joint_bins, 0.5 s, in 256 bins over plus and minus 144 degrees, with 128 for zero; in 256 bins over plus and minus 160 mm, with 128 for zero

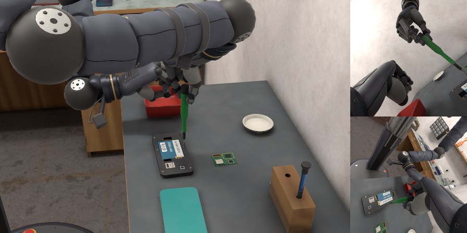R joints 54 29 -69 76 100 -85 -106, 473 -89 1019, 7 14 -99, -80 61 3, 3, tips 16 34 124, 16 59 125, 6 45 63, -10 43 56, -22 42 50. L joints 18 9 -86 73 -75 -95 104, 456 31 962, 82 31 -49, -51 -1 -86, 0, tips 21 -44 80, 18 -48 125, 6 -43 74, -10 -40 67, -22 -39 60. Torso joints 920. Base. Camera 509 -868 1489, -6 83 -56, 100 7 -1

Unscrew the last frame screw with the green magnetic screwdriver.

128 128 128 128 128 128 128 0 128 128 128 128 128 128 128 128 128 128 128 128 128 128 128 128 128 128 128 128 128 128 0 128 128 128 128 128 128 128 128 128 128 128 128 128 128 128 128 128 128 128
